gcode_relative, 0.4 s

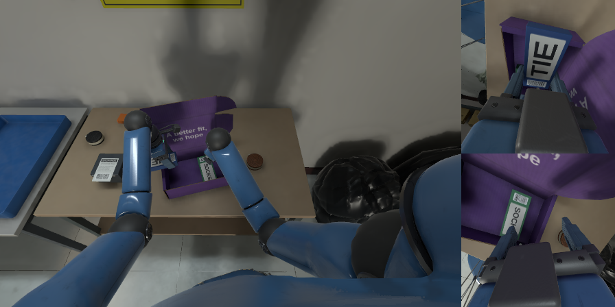R 601 -104 150, 44 -5 -90, 49 -82 29, 94. L 611 84 161, 0 -21 -98, 100 -1 0, 54. Base. Camera 101 -19 848, 56 -16 -81, -27 -96 0

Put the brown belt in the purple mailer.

T1 G91 G1 X-11.4 Y-39.7 Z8.6 A-16.4 B0.4 C24.1 S93.8
T2 G91 G1 X-13.8 Y-53.0 Z-36.6 A0.0 B0.0 C0.0 S50.3
